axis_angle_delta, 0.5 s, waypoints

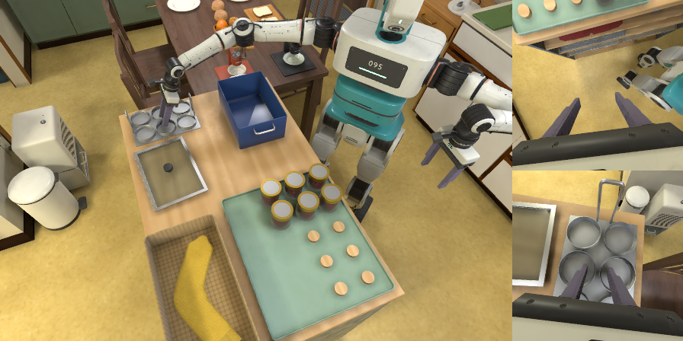R 542 -709 21, 31 -21 -93, -56 -83 0, 48. L 322 330 179, 0 0 -100, -64 -77 0, 84. Base. Camera 1158 180 1068, -48 -32 -82, -55 83 0

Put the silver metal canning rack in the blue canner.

right position: 0.0 0.0 0.1; rotation: 0.90 0.42 -0.06 0.2; gripper: 0.0
left position: 0.0 0.0 0.0
base: 0.0 0.0 0.0
